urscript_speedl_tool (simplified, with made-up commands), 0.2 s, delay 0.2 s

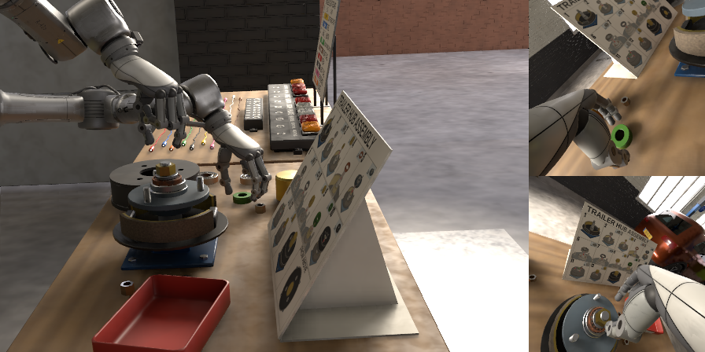R -188 274 1111, 0 100 0, 86 0 -51, 25, tips 14 22 134, 16 80 135, 7 47 80, -11 44 71. L -69 463 1361, -1 100 0, -87 -1 50, 54, tips 13 -15 134, 26 -86 136, 7 -86 135, -11 -43 71. Base. Camera 487, -1 30 95, 100 4 0

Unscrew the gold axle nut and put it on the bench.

right: speedl(in_tool([0.002, 0.003, 0.082, 0.00, 0.00, 0.00]), a=5)
right: rq_move(204)
right: set_thumb([0.007, 0.028, -0.001])
right: set_index([0.001, -0.021, 0.000])
right: set_middle([0.000, 0.000, 0.000])
right: set_ring([0.000, 0.000, 0.000])
left: speedl(in_tool([0.003, 0.001, -0.101, 0.00, 0.00, 0.00]), a=5)
left: rq_move(122)
left: set_thumb([0.000, 0.000, 0.000])
left: set_index([0.000, 0.000, 0.000])
left: set_middle([0.000, 0.000, 0.000])
left: set_ring([0.000, 0.000, 0.000])
set_base([0.000, 0.000, 0.00])
